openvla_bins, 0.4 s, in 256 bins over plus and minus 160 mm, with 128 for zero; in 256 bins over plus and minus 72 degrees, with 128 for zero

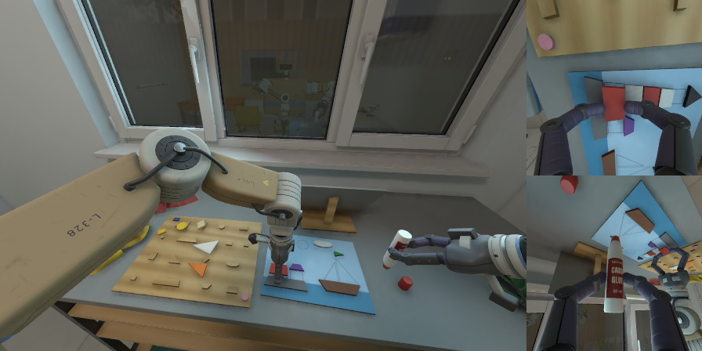R 312 165 400, -34 29 89, -88 25 -42, 19, tips 0 -18 146, 0 18 146. L 47 284 530, 1 85 52, 15 -52 84, 24, tips 0 21 130, 0 -20 130. Base. Head 14 31. Camera 544, 0 -85 -52

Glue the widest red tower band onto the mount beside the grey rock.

128 128 128 128 128 128 7 128 128 128 128 128 128 128 135 132 128 128 128 18 128 128 128 128 128 128 128 128 128 128 128
